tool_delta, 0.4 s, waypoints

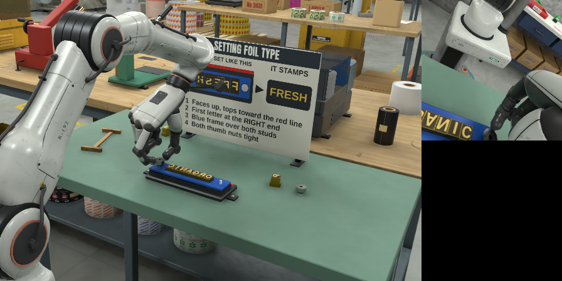R -112 516 1126, -1 100 2, -70 0 -71, 13, tips 25 42 154, 25 89 155, 9 64 89, -14 61 80, -31 59 72. Base. Camera 553, 2 37 93, 100 -4 0

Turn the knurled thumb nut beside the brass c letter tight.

R501503500498500405501t499500500i499503501m500499508r500499505l502496506 B500500500
